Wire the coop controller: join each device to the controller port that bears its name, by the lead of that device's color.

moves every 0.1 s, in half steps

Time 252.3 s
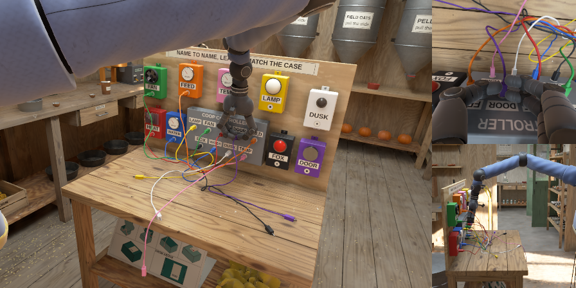C521 R524592505506599516408499538004t500485660i515510660m485513661e535474388

R500496509t500519487i500487492m500485491
R498496501t500506494i500499496m500496495
Rt500492499i500512499m500509499
R496496502t500486499i500514500m500514500
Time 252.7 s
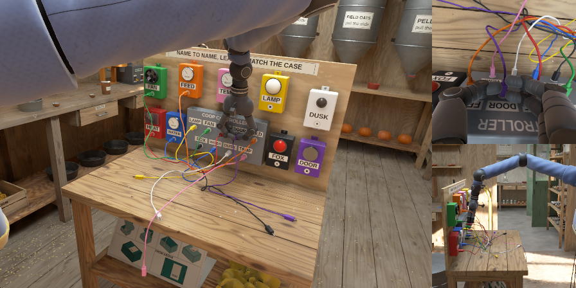C521 R524592505506599516407499538006t500484659i515512658m485514659e535474388

Rt500484500i500517502m500515501
R496494495t500490500i500510501
R499492487500502500500t500497500i500505500m500504500
R501488478500504500500i500501500
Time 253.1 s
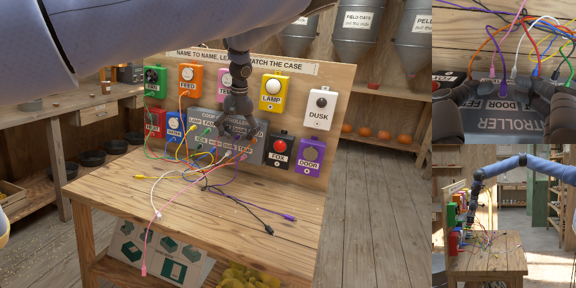C521 R524592504506599516408499539036t500470659i515528660m485528660e536474387

R507482462500508500500t500501500m500499500
R512480444500516500500
R521484425502528499500e526496436
R533492411502542499500e530504425
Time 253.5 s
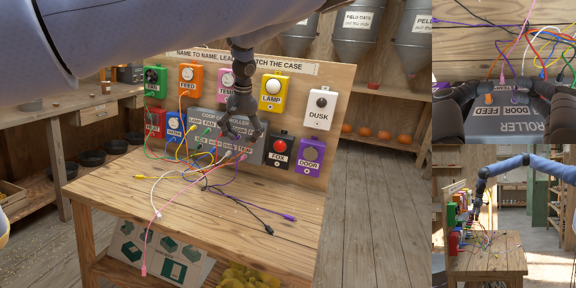C521 R528588492508598516414499550035t500471659i515528660m485528660e540472375

R544510406502554499500e530516430
R550530410501562497500e527526442
R551540423500564496500e522534457
R550546430500564496500e517534470
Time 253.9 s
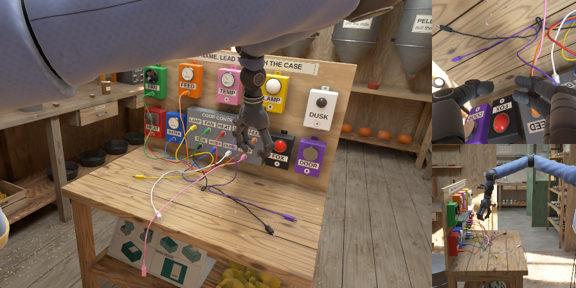C521 R539594473517598513444499583034t500471659i515528660m485527660e546477361

R550548431500566496500e515530474
R551546433500566496500e513534481
R553546433498566496500e512536484
R553550433498566496500e510536489
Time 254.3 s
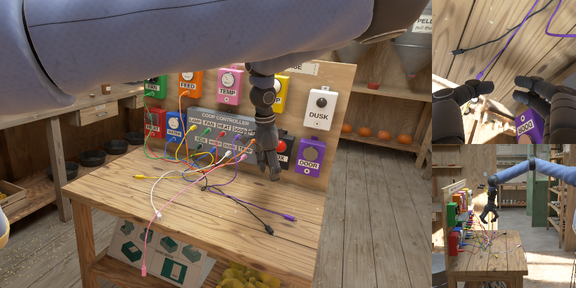C521 R552605457523597503492499600034t500471659i515528660m485527660e549483355

R551554433498566495500e510540493
R547558439498562495500e509544500
R538560452498552496500e506538504
R527560466498542496500
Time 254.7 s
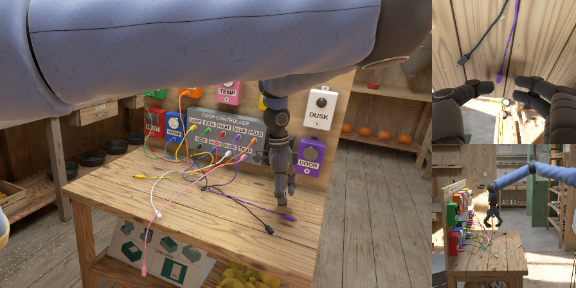C521 R563619444524597490538500592034t500471659i515528660m485527660e551491354

R513548481498526496500
R503534492499512498500
R498516496
hold
